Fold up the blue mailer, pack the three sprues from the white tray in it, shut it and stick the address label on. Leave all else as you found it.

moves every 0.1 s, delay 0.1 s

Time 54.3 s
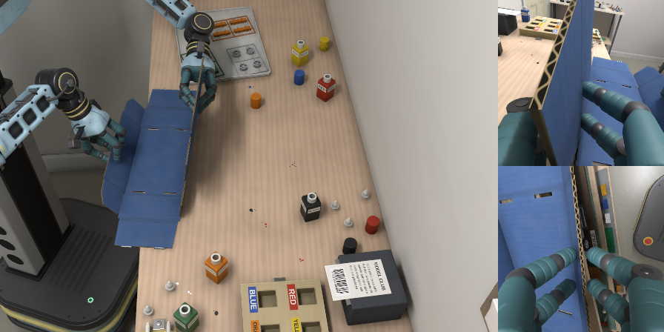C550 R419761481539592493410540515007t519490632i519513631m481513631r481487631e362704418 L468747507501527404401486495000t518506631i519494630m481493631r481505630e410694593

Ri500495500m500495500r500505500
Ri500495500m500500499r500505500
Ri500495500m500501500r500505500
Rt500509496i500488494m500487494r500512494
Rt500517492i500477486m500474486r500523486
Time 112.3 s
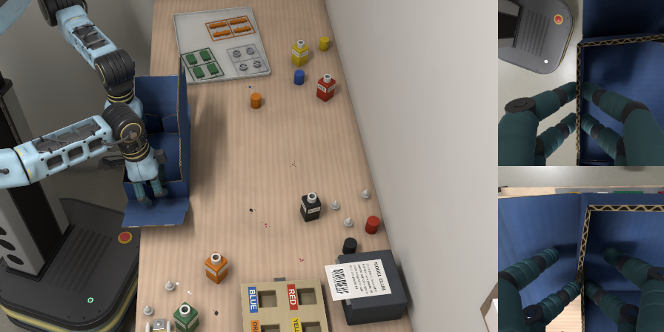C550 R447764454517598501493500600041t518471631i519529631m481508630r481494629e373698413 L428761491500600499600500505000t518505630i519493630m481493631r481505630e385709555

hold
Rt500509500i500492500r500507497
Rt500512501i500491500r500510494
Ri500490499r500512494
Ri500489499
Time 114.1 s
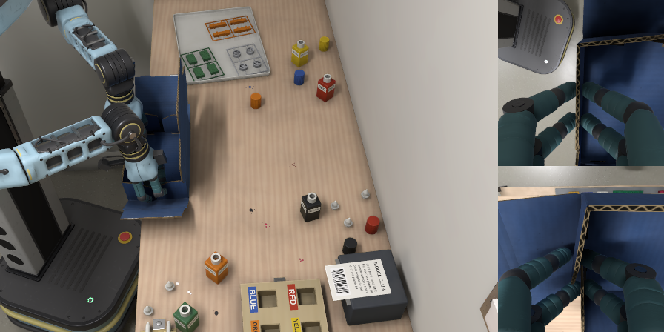C550 R446764454518598501494500600004t518483632i519504627m481508630r481494628e373699413 L428761491500600499600500506002t518508631i519490630m481489631r481508630e385709555

Lt500524500i500475501m500471498r500524501
Lt500516500i500484501m500478499
Li500495500m500493500
Lm500502501
Lr500502500
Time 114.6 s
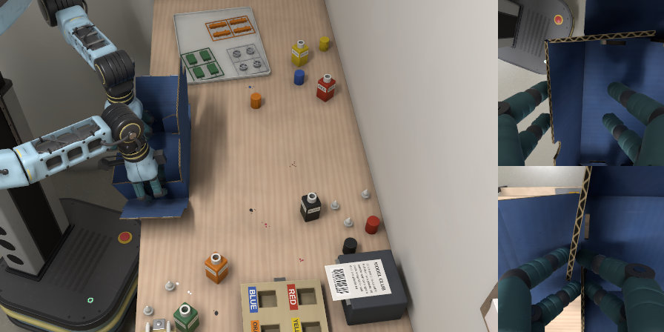C550 R446764454517598501494500600003t518483632i519503627m481508630r481494628e373699413 L428761491500600500600500506052t518534631i519466631m481462630r481532631e385709555

hold
L500496501
L500491501
L499483501
R499502501 L498475501500499500500
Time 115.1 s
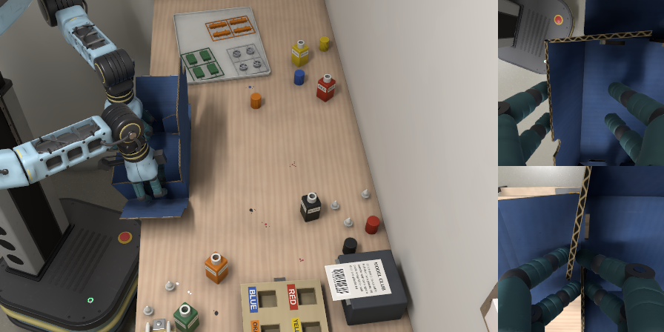C550 R446764454517598501494500600003t518483632i519503627m481508630r481494628e373699413 L428760491500600500600500506051t518534631i519467631m481466631r481534631e385709555

L496473504499496498500
R499503501 L493477508498491495500
L489483513497486492500
R499503501 L485489517497483489500
L484491518496480488500e466493524
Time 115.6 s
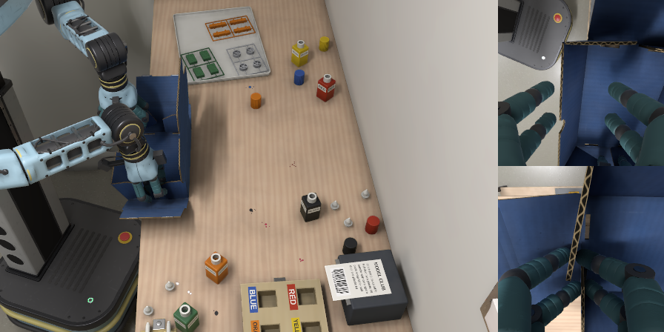C550 R446764454518598501494500600003t518483632i519503627m481508630r481495628e373699413 L426751493504600498599496514051t518534631i519466631m481466631r481534631e382709557

L483493519496479487500e464490525
L483493519496479487500e464488525
L482494520496479487500
L482494519496479487500
L482494519495479487500
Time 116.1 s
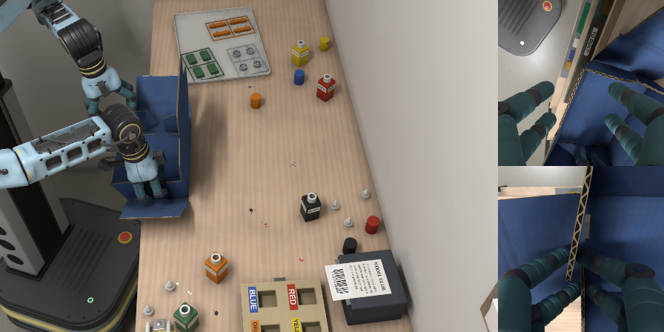C550 R446764454518598501494500600003t518484632i519503627m481509630r481495628e373699413 L420748501523597496589481542051t518534631i519466631m481466631r481534631e368705567

L483494519495479487500
L484495520495479487500
L486498522494480487500
L489501524493481487500
L492506526491481487500
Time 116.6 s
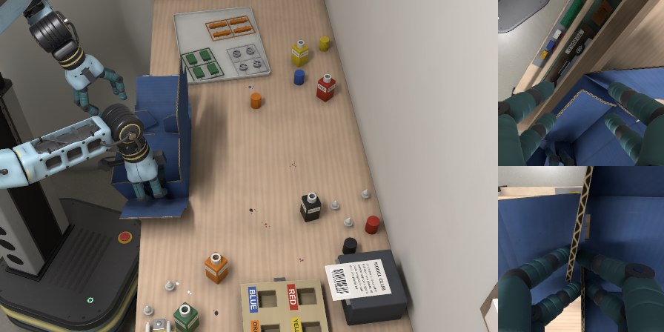C550 R446764454518598501494500600003t518484632i519503627m481509630r481495628e373699413 L414746508540592499568471567051t518534631i519466631m481466631r481534631e357698577

L496511529489482487500
L498515531488483487500
L500517532487484486500
L501518533486484486500
L502519533486484486500
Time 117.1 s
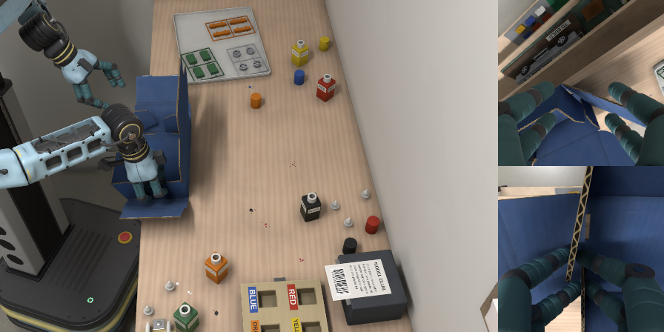C550 R446764454518598501494500600003t518484632i519503627m481509630r481495628e373699413 L413750520557582498544472585051t518534631i519466631m481466631r481534631e353688589

L502520533486484487500e502484519
L502520533486484487500e509490518
L502519533486484487500e510494515
L503519533486484486500
L503519533486484486500
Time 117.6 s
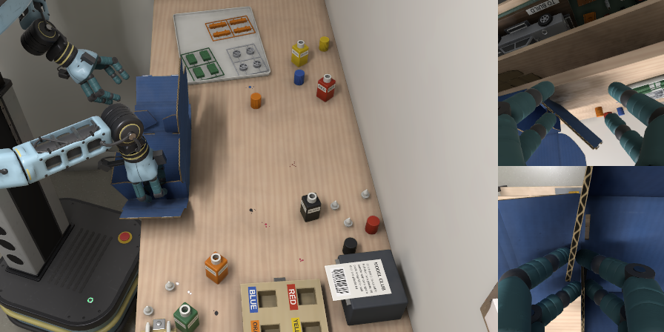C550 R446764454518598501494500600003t518484632i519503627m481509630r481495628e373699413 L414757532570571498522482596051t518534631i519466631m481466631r481534631e354682598

L503519533486484486500
L502516527488486489500
L501510517492491493500
hold
hold
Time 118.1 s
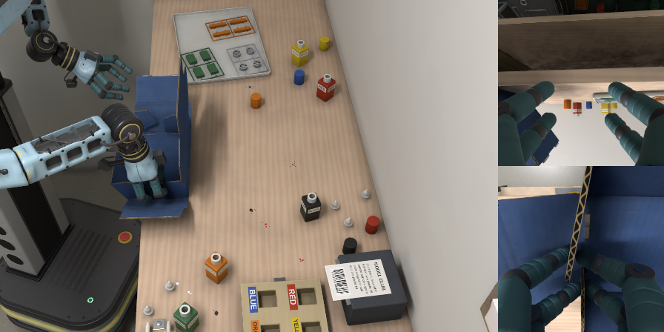C550 R446764454518598501494500600003t518484632i519503627m481509630r481495628e373699413 L416764545582557502498499600051t518534631i519466631m481466631r481534631e356682599

hold
hold
L500500500
hold
hold
L500500499
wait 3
L497503480498500500500
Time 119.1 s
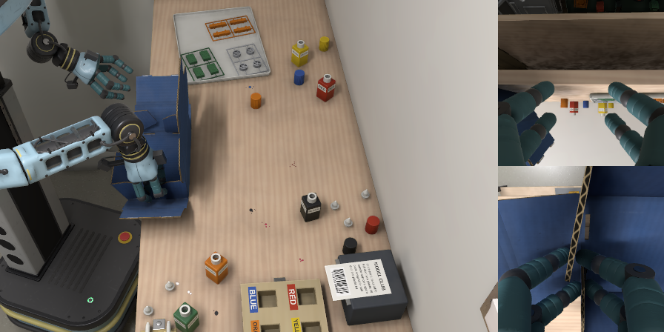C550 R446764454518598501494500600003t518484632i519503627m481509630r481495627e373699413 L416765545583556503497500600051t518534631i519466631m481466631r481534631e356683599

L495505460496500500500
L493506444494500500500
L493505438493501500500
L495504436493501500500
L498503435494501500500
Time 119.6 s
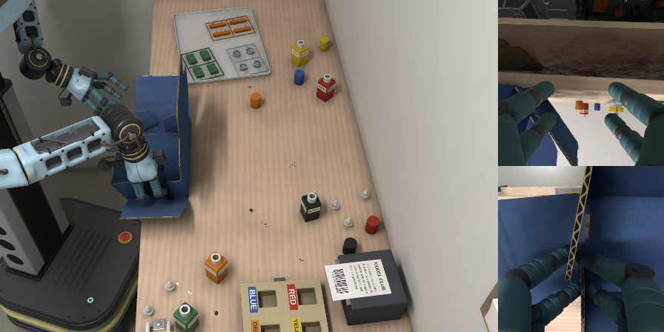C550 R446764454518598501494500600003t518484632i519503627m481509630r481495627e373699413 L414767528583556499496506600051t518534631i519466631m481466631r481534631e353689589

L500502435495501500500
L502501435495501500500
L502500435495501500500
L503500436
L503499438496501500500
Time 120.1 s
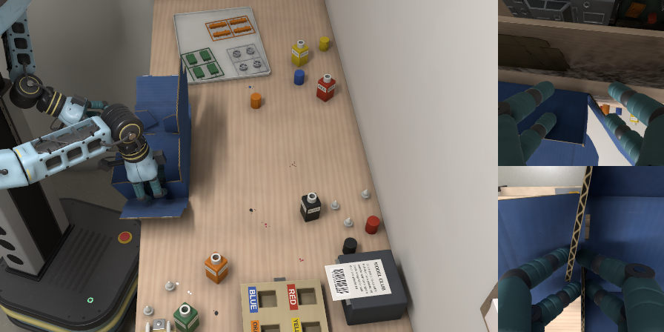C550 R446764454518598501494500600003t518484632i519503627m481509630r481495627e373699413 L414767502583555495497513599051t518534631i519466631m481466631r481534631e353698571

L503499444496501501500
L502499456
L502499470
L505498483
L508496493499500500500
